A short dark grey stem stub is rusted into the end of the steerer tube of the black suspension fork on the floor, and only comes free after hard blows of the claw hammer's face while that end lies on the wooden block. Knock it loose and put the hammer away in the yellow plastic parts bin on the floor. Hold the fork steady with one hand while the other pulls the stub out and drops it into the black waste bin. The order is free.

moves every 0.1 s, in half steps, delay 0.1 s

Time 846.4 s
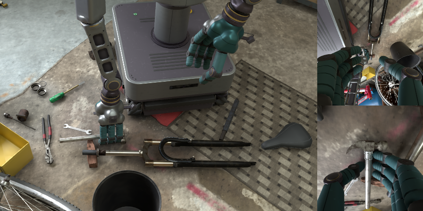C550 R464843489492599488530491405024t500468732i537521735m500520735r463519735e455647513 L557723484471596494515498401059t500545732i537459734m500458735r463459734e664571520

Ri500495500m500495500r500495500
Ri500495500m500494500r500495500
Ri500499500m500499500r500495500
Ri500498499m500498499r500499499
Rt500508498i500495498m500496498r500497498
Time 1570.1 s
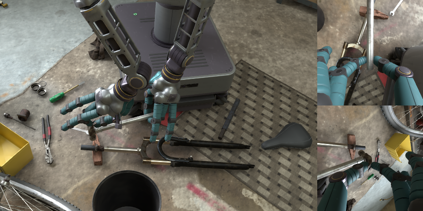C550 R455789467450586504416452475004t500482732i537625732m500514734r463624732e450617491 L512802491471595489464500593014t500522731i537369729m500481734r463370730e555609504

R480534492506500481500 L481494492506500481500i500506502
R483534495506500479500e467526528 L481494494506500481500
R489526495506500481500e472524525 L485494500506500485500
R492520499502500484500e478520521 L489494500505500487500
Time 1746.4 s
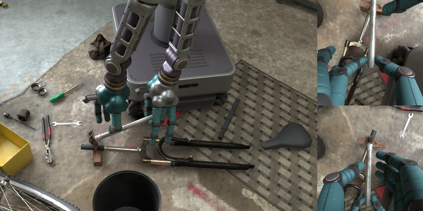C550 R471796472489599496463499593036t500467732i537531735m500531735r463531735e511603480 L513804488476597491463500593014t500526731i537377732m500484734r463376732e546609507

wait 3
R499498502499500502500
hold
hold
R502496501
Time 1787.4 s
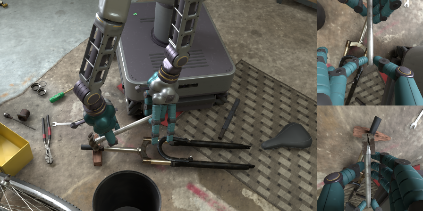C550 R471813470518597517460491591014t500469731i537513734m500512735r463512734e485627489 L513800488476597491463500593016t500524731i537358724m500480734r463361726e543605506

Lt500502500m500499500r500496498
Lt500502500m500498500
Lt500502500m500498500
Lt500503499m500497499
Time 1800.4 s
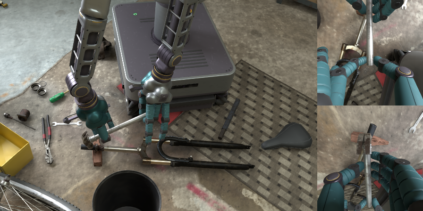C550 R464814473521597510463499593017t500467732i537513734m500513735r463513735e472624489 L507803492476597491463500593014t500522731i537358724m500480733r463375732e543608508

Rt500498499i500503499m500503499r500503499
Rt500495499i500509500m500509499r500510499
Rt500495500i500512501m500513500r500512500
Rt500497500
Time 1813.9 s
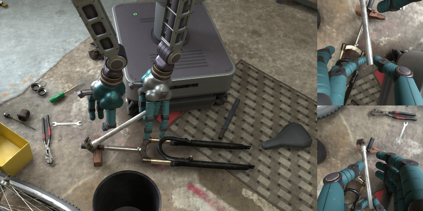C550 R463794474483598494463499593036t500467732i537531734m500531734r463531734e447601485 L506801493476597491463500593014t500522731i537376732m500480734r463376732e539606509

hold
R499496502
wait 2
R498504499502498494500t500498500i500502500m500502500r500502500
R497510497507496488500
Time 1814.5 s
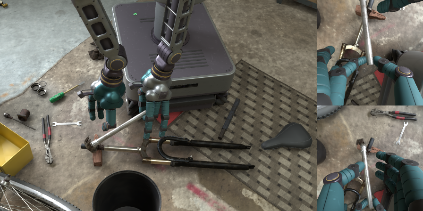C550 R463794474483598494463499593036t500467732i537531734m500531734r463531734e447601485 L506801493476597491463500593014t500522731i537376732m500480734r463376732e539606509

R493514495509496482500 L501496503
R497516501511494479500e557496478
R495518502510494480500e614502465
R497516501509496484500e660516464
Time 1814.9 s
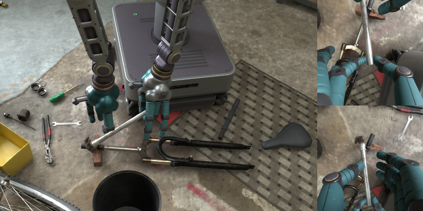C550 R463798474497600500460498591039t500465732i537533734m500533734r463532734e450601484 L506801493477597491463500593014t500522731i537376732m500480734r463376732e539606509

R491504490507498488500e684526474
R494500478504496491500e645534490
R493498480506494492500e583534504
R496510494508494490500e535544514
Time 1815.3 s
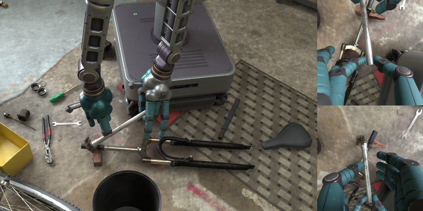C550 R462800471508600504458500591040t500465732i537533734m500533734r463533734e477605479 L506801493476597491463500593014t500522731i537376732m500479734r463376732e539606509

R496518494509494484500e505558526
R495522491508494480500
R493518491508494481500
R494516493506496485500
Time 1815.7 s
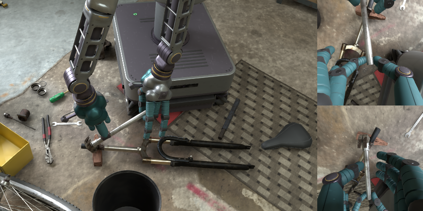C550 R462804469520597513454498589040t500465732i537533734m500533734r463533734e480615483 L506801493477597491463500593014t500522731i537376732m500479734r463376732e539606509

R496510494503498488500
R496506498501498492500
hold
R500498500
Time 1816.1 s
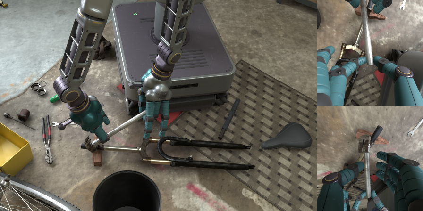C550 R462806468528594518451498587040t500465732i537533734m500533734r463533734e474624489 L506801493477597491463500593014t500522731i537376732m500480734r463376732e539606509

hold
hold
R506500496
R513504490500498500500
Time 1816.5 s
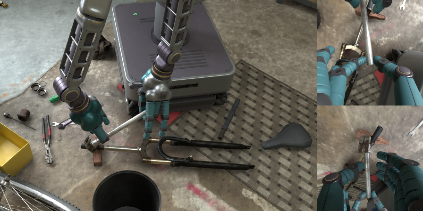C550 R462806468528595516451499587040t500465732i537533734m500533734r463533734e474624489 L506801493476597491463500593014t500522731i537376732m500480734r463376732e539606509

R514510493
R509516499
R506522507
R506524507
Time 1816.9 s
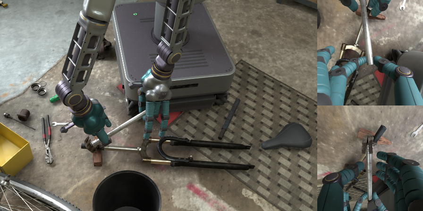C550 R464810467528594518450498587040t500465732i537533734m500533734r463533734e475628492 L506801493477597491463500593014t500522731i537376732m500480734r463376732e539606509

R507518505
R506512502
hold
R501498503
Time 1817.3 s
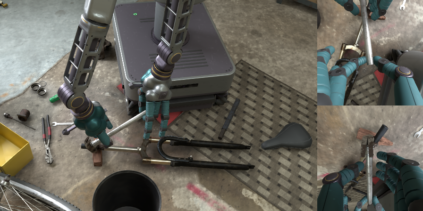C550 R465814468528594517450498587040t500465732i537533734m500533734r463533734e474633495 L506801493477597491463500593014t500522731i537376732m500479734r463376732e539606509

hold
hold
Rt500505500i500495500m500495500r500495500
hold
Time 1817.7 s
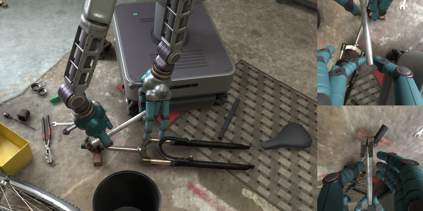C550 R465814468528595517451499587040t500465732i537533734m500533734r463533734e474633495 L506801493476597491463500593014t500522731i537376732m500480734r463376732e539606509

hold
Rt500505500i500495500m500495500r500495500
Rt500505500i500495500m500495500r500495500
Rt500505500
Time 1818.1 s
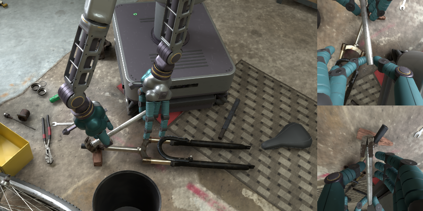C550 R465814468528595517451499587028t500471732i537527734m500527734r463526734e474633495 L506801493476597491463500593014t500522731i537376732m500480734r463376732e539606509

Rt500499500i500495500m500495500r500495500
Ri500495500m500495500r500495500
Rt500498500r500495500
Ri500495500m500495500r500495500
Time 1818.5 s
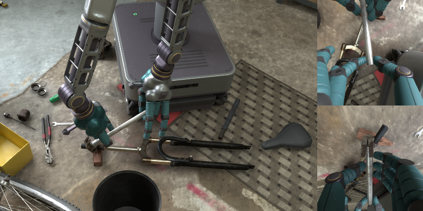C550 R465814468528595517451499587022t500471732i537521734m500521734r463521734e474633495 L506801493477597491463500593014t500522731i537376732m500480734r463376732e539606509

Ri500495500m500495500r500495500
Ri500495500m500495500r500501500
Rt500501500i500500499m500499500r500499500
Rt500509497i500498498m500498498r500496498
Rt500516494i500494497m500494497r500492497
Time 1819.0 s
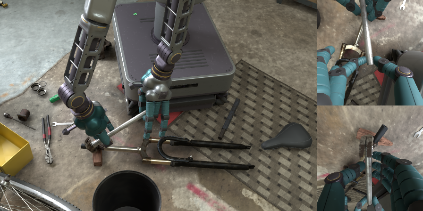C550 R465814468528595517451499587019t500470732i537517735m500517735r463519735e474633495 L506801493476597491463500593014t500522731i537376732m500479734r463376732e539606509

Rt500520492i500491497m500490496r500489496
Ri500490497
hold
hold
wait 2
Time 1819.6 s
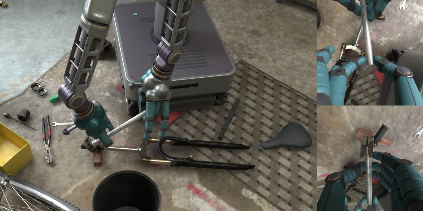C550 R465814468527595517451499587016t500473731i537517734m500517734r463517734e474633495 L506801493476597491463500593014t500522731i537376732m500480734r463376732e539606509

hold
R500492500
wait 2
Lt500487495m500521491
Lt500496499m500508498
Lt500501500m500499500
Lt500501500m500499500
Lt500502499m500499499
Lt500502499m500499499
Lt500505500i500493497m500496500r500493497
Lt500505501i500480489m500495501r500477488
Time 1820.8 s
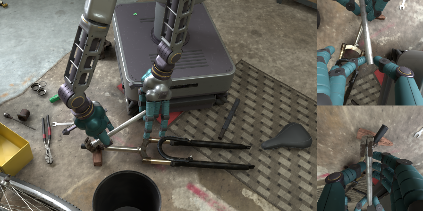C550 R465814468527595517450499587016t500473731i537517734m500517734r463518734e474633495 L506801494476597491463500593019t500525731i537376732m500477734r463376732e539606509

Li500478488r500473485
Lt500503501i500478487r500475484
Li500483488r500482486
Li500485489r500488490
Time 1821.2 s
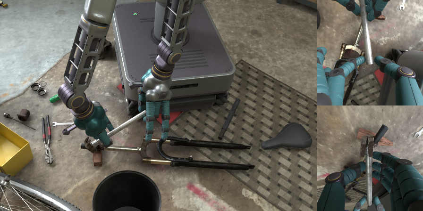C550 R465814468528595517451499587016t500473731i537517734m500517734r463517734e474633495 L506801493476597491463500593028t500529732i537353720m500473735r463350718e539606509

Lt500501500i500488491r500492493
Li500492494
Lr500497498
hold
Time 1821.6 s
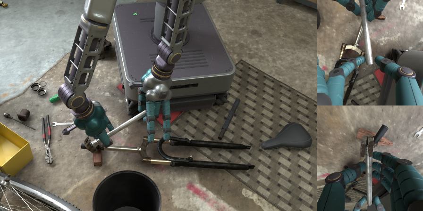C550 R465814468528595517451499587016t500473731i537517734m500517734r463517734e474633495 L506801493476597491463500593029t500530732i537337707m500472735r463337708e539606509

L498496499500496500500
L493494495499490502500
L488492493499484502500
L486492492498482499500
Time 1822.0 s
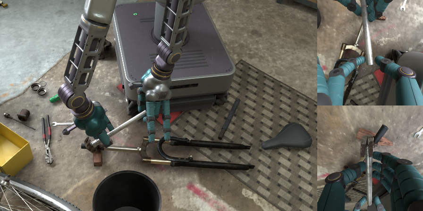C550 R465814468528595517451499587016t500473731i537517734m500517734r463517734e474633495 L506801493476597490460500592030t500530732i537336707m500472735r463335706e538606509

L488492493498486499500
hold
hold
hold
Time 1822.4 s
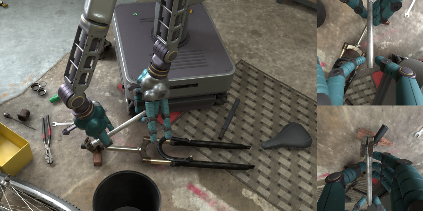C550 R465814468528595517451499587016t500473731i537517734m500517734r463517734e474633495 L504800491477597488452500588030t500530732i537336707m500472735r463335706e534605511

R500494500 Lt500495500m500505500
hold
Lt500495500m500505500
Lt500495500m500505500
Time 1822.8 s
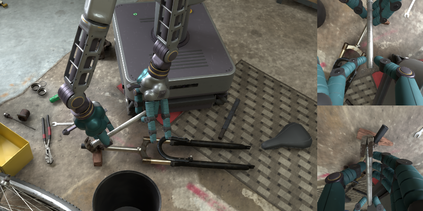C550 R465814468528595517451499587016t500473731i537517734m500517734r463517734e474634495 L504800491477597487452500588022t500527732i537336707m500476735r463335706e534605511

Lt500495500m500505500
Lt500494497i500502502m500510496r500502502
Lt500488495i500506506m500521491r500507506
Lt500482492i500512510m500529486r500512510
Rt500517494i500490496m500490496 Li500513510r500511509
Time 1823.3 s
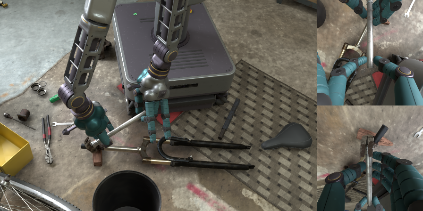C550 R465814468528595517451499587016t500473731i537517734m500517734r463517734e474633495 L503800491477597487452500588017t500524732i537340711m500479734r463340710e534605511

Lt500481493i500512509m500528488r500510508
Li500506505r500510507
Li500501501r500511507
Li500500499r500509506
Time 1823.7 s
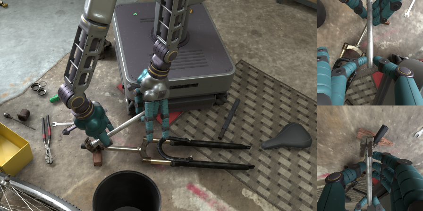C550 R465814468528595517451499587016t500472731i537517734m500517734r463517734e474634495 L503800491477597487452500588016t500523731i537357724m500479734r463353721e534605511

Lt500486494m500522491
Lt500495498m500508497r500498499
Lt500501500i500501501m500499500r500495497
Lt500501500i500499500m500499500
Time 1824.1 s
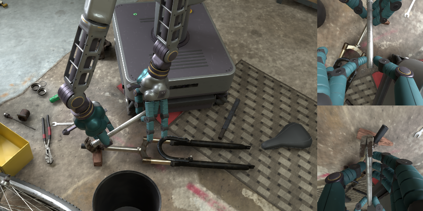C550 R465814468528595517451499587016t500472731i537517734m500517734r463517734e474634495 L504800491477597487452500588017t500524732i537358724m500478734r463358724e534605511

Lt500502500m500499500r500497498
Lt500502500m500499500
Lt500504500m500497500
Lm500497499
Li500495497r500495497
Li500487491m500498500r500489492
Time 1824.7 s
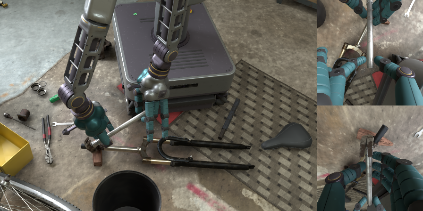C550 R465814468528595517451499587016t500472731i537517734m500517734r463517734e474634495 L504800491477597487452500588025t500528732i537357724m500475734r463354721e534605511

Li500486489r500487490
L500498500i500489491r500488490
L502500501t500497500i500489490m500502500r500491492
Lt500495500m500504500e518508494
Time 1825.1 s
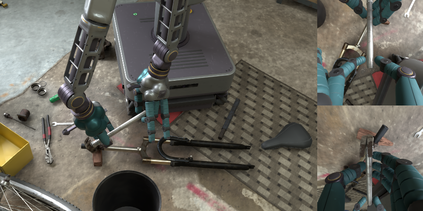C550 R465814468528595517451499587016t500472731i537517734m500517734r463517734e474634495 L504800491477597487452500588028t500529732i537344714m500473734r463341712e534605511

Li500494495m500505500
Lt500495500m500504500
Lt500495500m500505500
Lt500497499i500502501m500505498r500497497
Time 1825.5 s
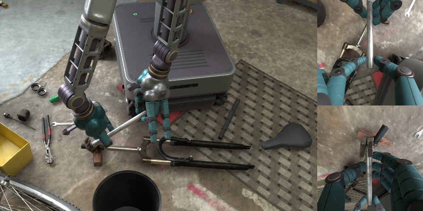C550 R465814468528595517451499587016t500472731i537517734m500517734r463517734e474633495 L504800491477597487452500588020t500525732i537335706m500477735r463339710e535605510

Lt500491496i500505504m500516494r500501501
Lt500484493i500510508m500526489r500506505
Lt500482492i500510508m500528488r500510508
Lt500481493i500510508m500528488r500512509
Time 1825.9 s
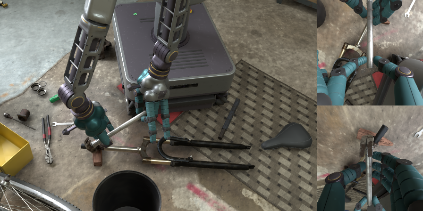C550 R465814468528595517451499587016t500472731i537517734m500517734r463517734e474633495 L504800491477597487452500588016t500523731i537342712m500479734r463343713e535605510

L499496502t500482493i500510507r500510508
Li500511507r500510507
Li500511507r500509506
Li500511507r500505503
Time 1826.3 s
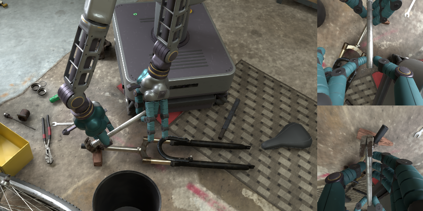C550 R465814468528595517451499587016t500472731i537517734m500517734r463517734e474634495 L504800492477597487452500588015t500523731i537355721m500479734r463356723e535605510

R500490500497500501500 Li500511506r500504502
R500486500496500505500 Li500511506r500504502
R498480499494500508500 Li500511506r500505503
R497474501494502510500 L502498501500502500500i500509505r500506503
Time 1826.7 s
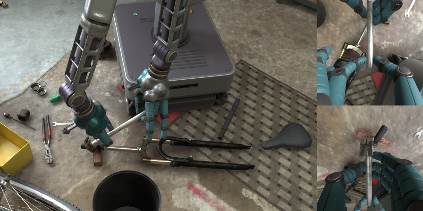C550 R465814468526595515451499587016t500472732i537517734m500517734r463517734e475632494 L504800492478597487452500588015t500522731i537368728m500479734r463362726e535605510

R495474507492506510500 L504500502500506500500
R497482518491510505500 L505504504500510500500e532514491
R498490527490514503500 L507506505500512500500r500504502e541516489
R498496532492516499500 L506506507499512502500e546518488
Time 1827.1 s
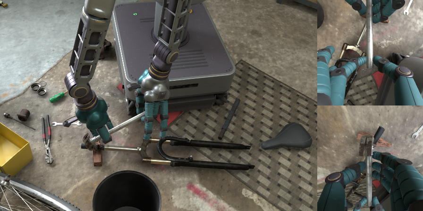C550 R464811469521597508455503589016t500472732i537517734m500517734r463517734e476622488 L504801492477597489456500590015t500522731i537375732m500479734r463368729e537606510

R499498528493516497500e458492502 L507504505499510502500e543518490
R499498519495512496500e467502506 L503504503502508501500r500503501e536516491
R500496511497506497500 Le526512495
R502496505500502496500 L500498500
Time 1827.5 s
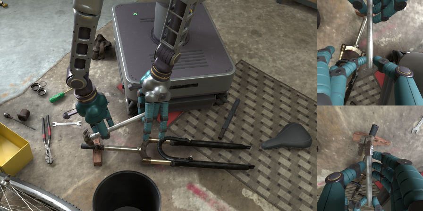C550 R463812474523597501464507593017t500472732i537517734m500517734r463516734e467619487 L505803493476597490463500593015t500522731i537375732m500479734r463372731e544609508

L500496500499500502500r500503501
hold
hold
hold
